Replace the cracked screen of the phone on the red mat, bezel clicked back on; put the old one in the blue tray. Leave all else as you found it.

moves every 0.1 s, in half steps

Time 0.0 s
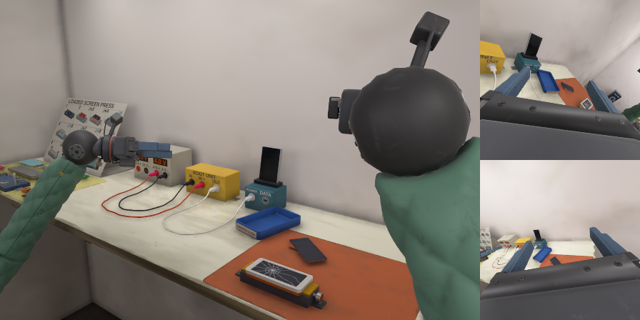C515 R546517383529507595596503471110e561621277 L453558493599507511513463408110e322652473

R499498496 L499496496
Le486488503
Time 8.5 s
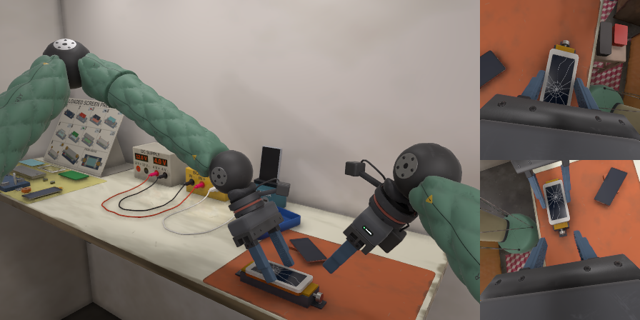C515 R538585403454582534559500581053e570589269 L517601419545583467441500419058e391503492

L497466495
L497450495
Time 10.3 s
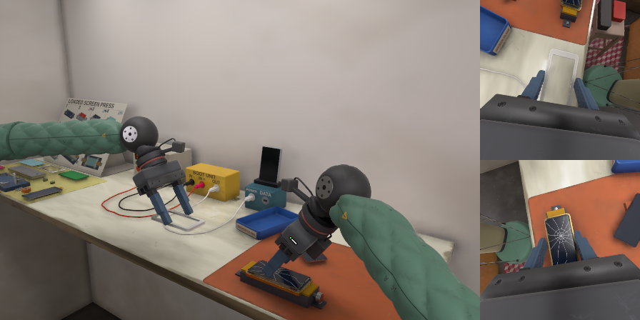C515 R514598422454582534559500580053e568596288 L462590459545583467441500420058e314557498

hold
hold
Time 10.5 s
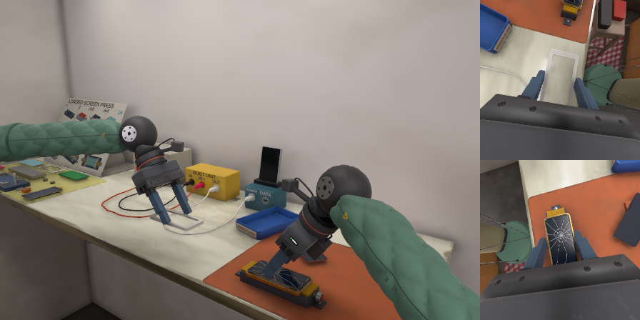C515 R514598421454582534559500580053e568596288 L462590460545583467441500420058e313557498

hold
R497502497
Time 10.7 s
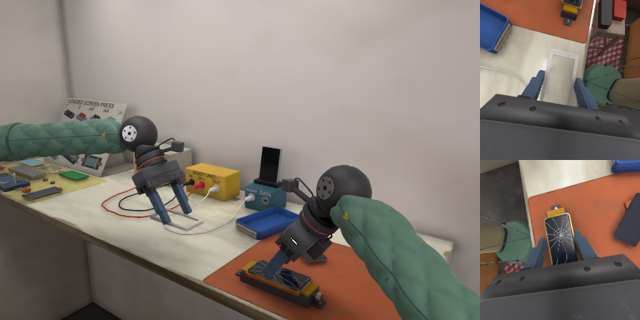C515 R514598422454582534559500581053e568596288 L462590460545583467441500420058e313557498

R497508497
R499510496500500502500
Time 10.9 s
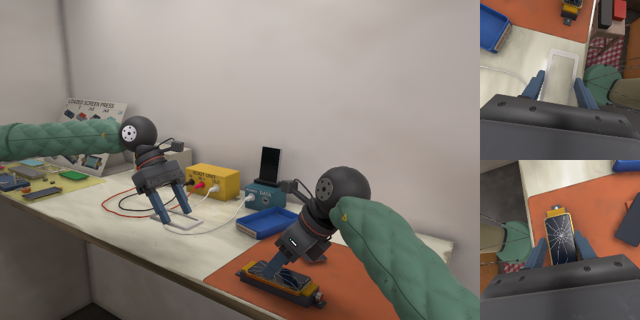C515 R514599421454582534559500581053e568596288 L461590460545583467441500420058e313557498

R500508498
R500504498
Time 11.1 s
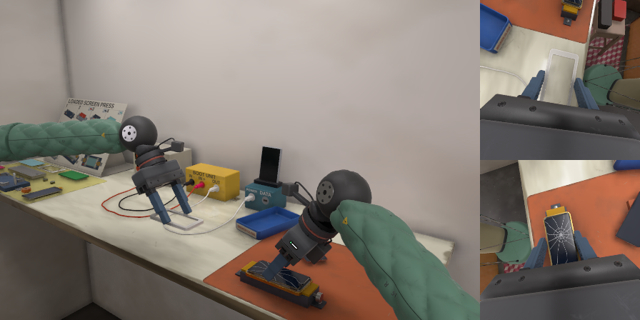C515 R514601421454582534559500581053e568597287 L462590460545583467441500420058e313557498

hold
hold
R499500496500500500490
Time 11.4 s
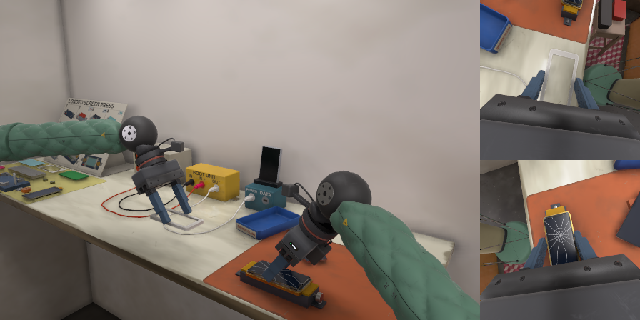C515 R514601421454582534559500580054e568597287 L462590460545583467441500420058e313557498

hold
hold
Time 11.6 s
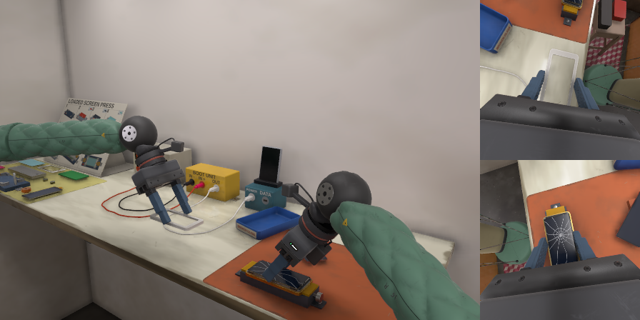C515 R514601421454582534559500580049e568597287 L462590460545583467441500420058e313557498

hold
hold
hold
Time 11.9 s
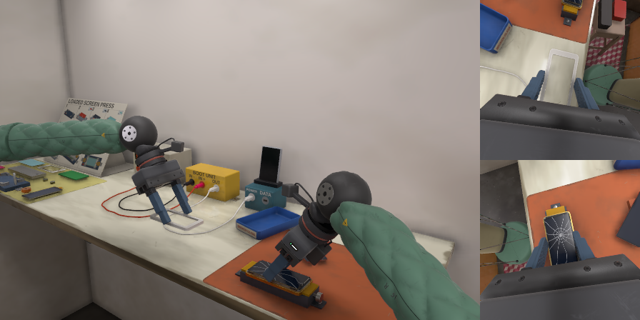C515 R514601421454582534559500581049e568597287 L462590460545583467441500420058e313557498

R500500498500500500490
R500498498
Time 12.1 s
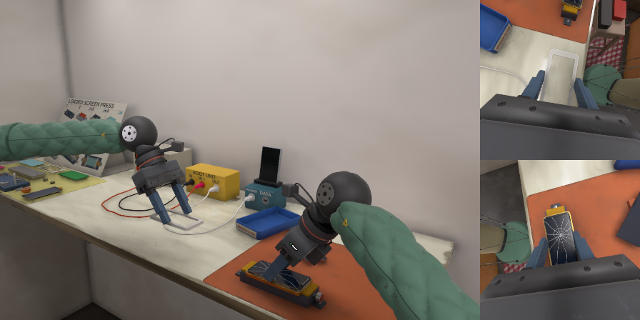C515 R514601421454582534559500581049e568597287 L462590460545583467441500420058e313557498

R500488498
R500476498500502500500
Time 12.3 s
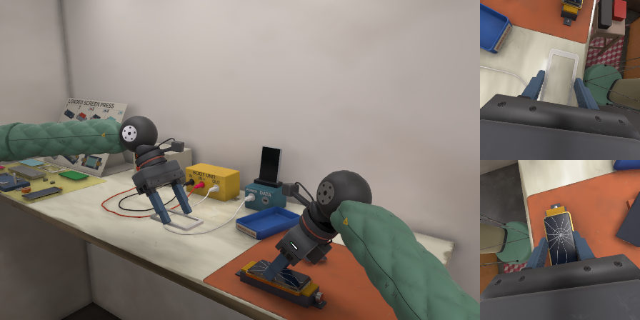C515 R514600421454582534559500580049e568597287 L462590460545583467441500420058e313557498

R498462509500508500500
R499460521500516500500
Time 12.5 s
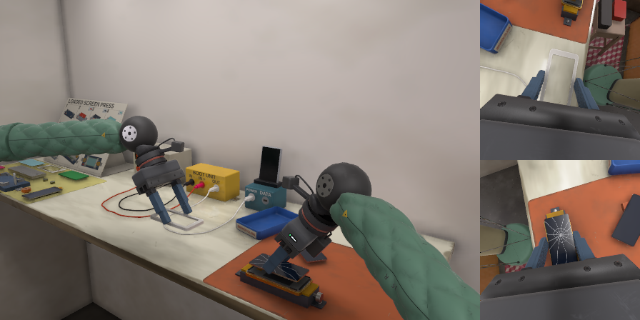C515 R514596423455582536562500578049e568595288 L462590460545583467441500420058e313557498

R499472537500526500500
R502490549500534500500
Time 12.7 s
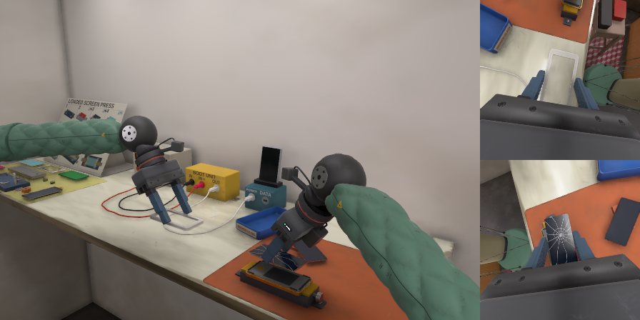C515 R514594427459582540570501572049e568593291 L461590460545583467441500420058e313557498

R501500555500538500500
R501500555502540500500
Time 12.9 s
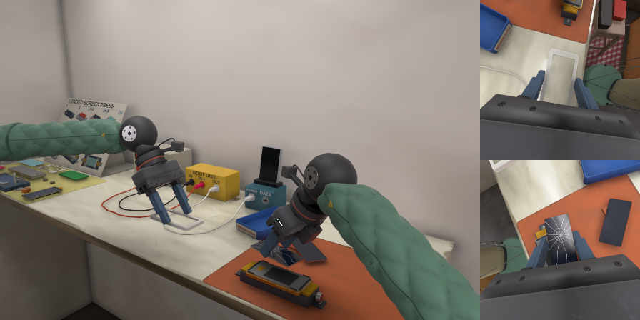C515 R514595433464582545579501562049e568592294 L462590460545583467441500420058e313557498

R501500555502540500500
R503500555502540500500
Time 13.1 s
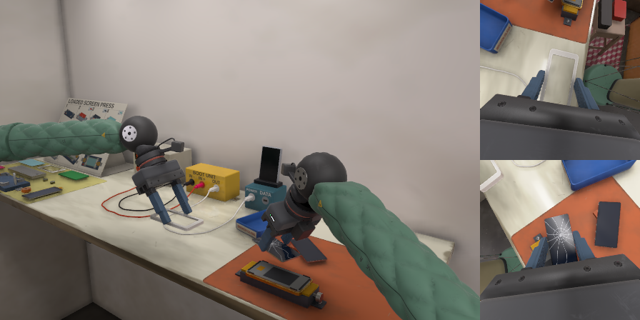C515 R515595439471582549587501550049e568590297 L462590460545583467441500420058e313557498

R502500553500540500500
R502500553500542500500
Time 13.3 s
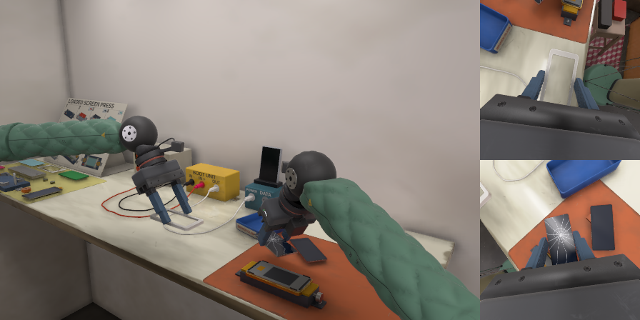C515 R515595445478582553593501537049e567589301 L462590460545583467441500420058e313557498

R501500553501540498500
R502500553501540498500
